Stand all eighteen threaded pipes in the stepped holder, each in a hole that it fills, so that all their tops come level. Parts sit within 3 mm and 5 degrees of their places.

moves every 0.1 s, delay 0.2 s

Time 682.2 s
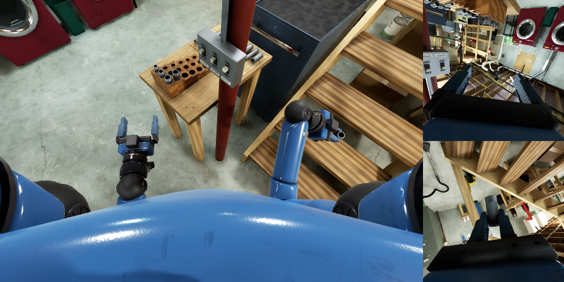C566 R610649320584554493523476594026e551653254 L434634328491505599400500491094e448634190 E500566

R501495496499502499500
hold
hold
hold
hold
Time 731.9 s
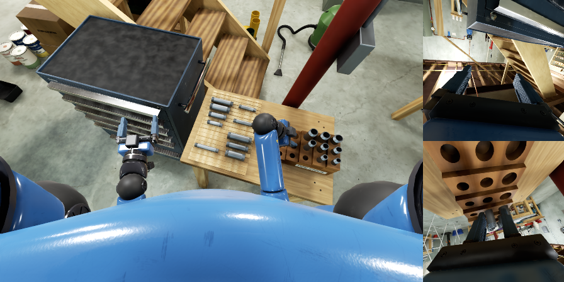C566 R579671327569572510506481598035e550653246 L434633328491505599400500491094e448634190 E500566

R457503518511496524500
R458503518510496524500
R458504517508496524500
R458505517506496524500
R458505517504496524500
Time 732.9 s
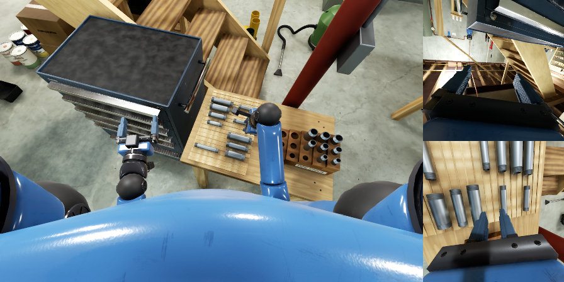C566 R532676345486593534519469593028e549653252 L434633328491505599400500491094e448634190 E500566

R461508517495498525500
R465508516493499525500
R470508513493500524500
R479507510494501519500
R488505506496501514500
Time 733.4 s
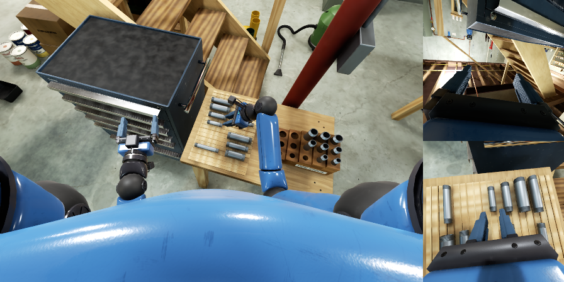C566 R511680354445580523526490596028e549652262 L434633328491505599400500491094e448634190 E500566

R494503503498501508500
R498502501
hold
hold
hold
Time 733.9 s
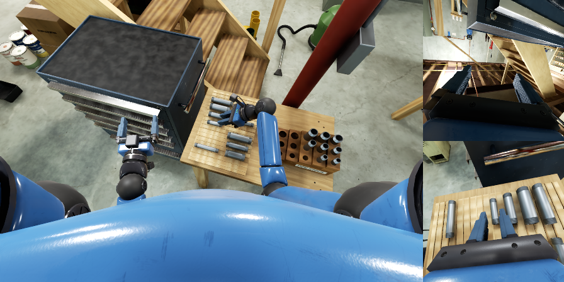C566 R505682356432571520528500596028e549651266 L434633328491505599400500491094e448634190 E500566

R494503502
R487507504
R486513504
R489517503
R494517502
R498515500
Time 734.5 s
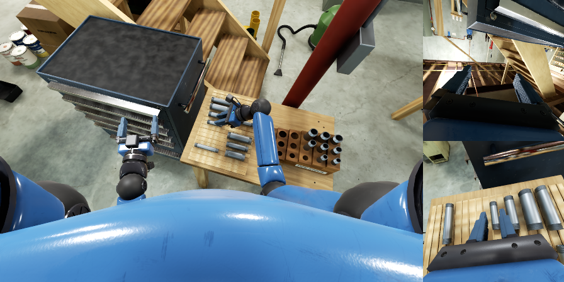C566 R501685357432571520528500596028e548651267 L434633328491505599400500491094e448634190 E500566

R500511499
R500506499
R500502500
hold
hold
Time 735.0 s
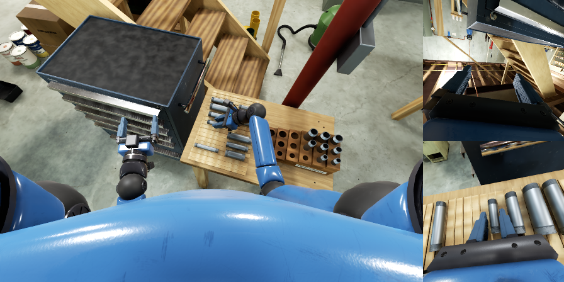C566 R499693358432571520528500596028e548651267 L434633328491505599400500491094e448634190 E500566

R500500500500500500485
hold
hold
hold
hold
hold
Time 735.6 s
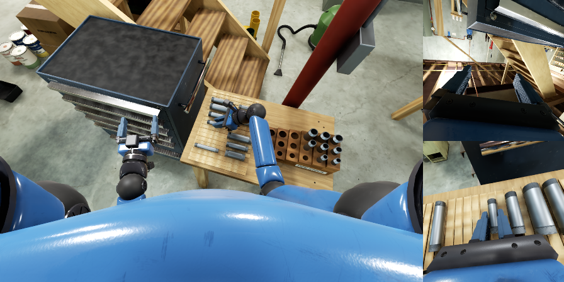C566 R499693358432571520528500596021e548651267 L434633328491505599400500491094e448634190 E500566

R500500500500500500490
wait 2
R501491500
R503482499500500499500
R510475494501500494500
R520472488503500488500
R534472481505500481500
R546476475505500477500
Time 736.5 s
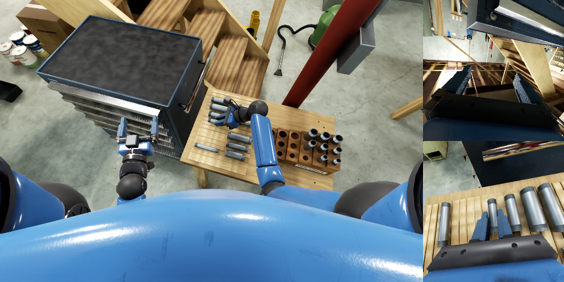C566 R502686356435573520528498596020e548651265 L434634328491505599400500491094e448634190 E500566

R553481471504501475500
R555485470503502475500
R556487471502503475500
R557489471501503474500
R557491470500503474500
